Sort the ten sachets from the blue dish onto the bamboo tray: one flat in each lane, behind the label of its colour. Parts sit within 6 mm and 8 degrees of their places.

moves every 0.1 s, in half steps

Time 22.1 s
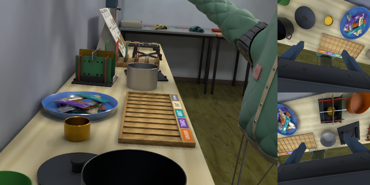C516 R480508551500600500497500600110e556474650 L487505424500600500497500600110e556470321

R502498500 L502498500500500500460
L501506508500502500460
L496520524500504500460
L492538545500514500460
L488554561500524498470e442504540
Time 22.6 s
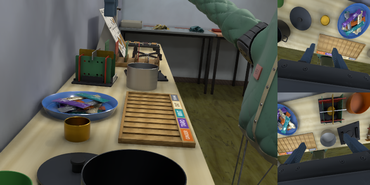C516 R480508551500600500497500600110e556474650 L485510430500600500502500600050e551471323

L487564572498530498500e432504549
L486568580498534498500e425510555
L486572582500538498500e419518560
R504496498 L486572580500536498500e422522562
L486572580500536498500e422524566
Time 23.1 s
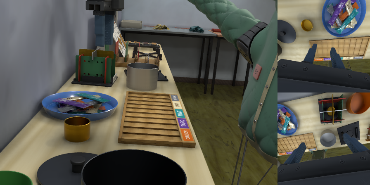C516 R480508551500600500497500600110e556474650 L480531453503600497537502593040e533473338

L484572580500536498500e422528570
L485568578500534498500e426530571
L487568576500534498500e430532571
L486560568500530498500e438532566
L489548555500524500500e449530557
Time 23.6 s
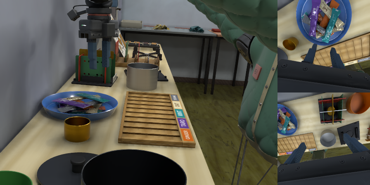C516 R480508551500600500497500600110e556474650 L476548472504600495561501579040e515479356

L492540543500518500500e460526546
L495530533500510500500
L498516520
hold
hold
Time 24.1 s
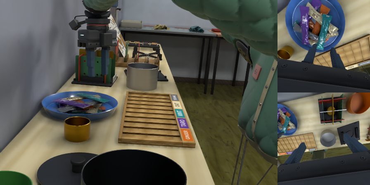C516 R480508551500600500497500600110e556474650 L474555480504600495568501573040e509482363

hold
L502498498
hold
L504496498
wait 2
L500500498500500500497
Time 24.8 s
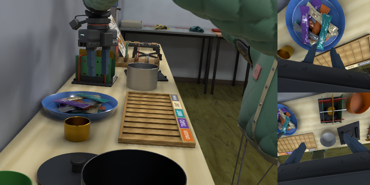C516 R480508551500600500497500600110e556474650 L475555480504600495568501573040e509482363

L490514501
L482532504502500500500
L482546504
L488554501e481534512
L496548498e485526509
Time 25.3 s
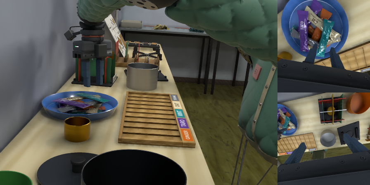C516 R480508551500600500497500600110e556474650 L471565481504600495568500573037e506488365

L502540498e487526507
L504530498e488524505
L502520498e490520505
L502508498e492512505
hold
